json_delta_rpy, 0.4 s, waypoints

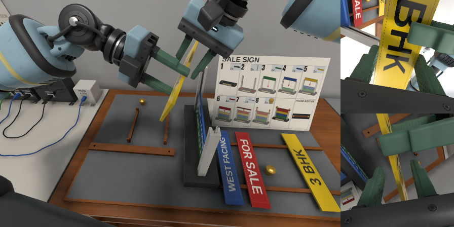R 515 71 372, 0 43 -90, 0 90 43, 40. L 469 81 362, 0 -91 -42, 0 -42 91, 54. Base. Head 15 46. Camera 189 21 559, 67 18 -72, 26 -97 0

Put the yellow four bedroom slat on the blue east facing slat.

{"right": {"position": {"x": 0.2, "y": 1.8, "z": -3.6}, "grip": 0.00}, "left": {"rotation": {"roll": 0.0, "pitch": -0.1, "yaw": 0.0}, "grip": 0.40}, "base": {"forward": 0.0, "left": -0.1, "turn_left": 0.0}}
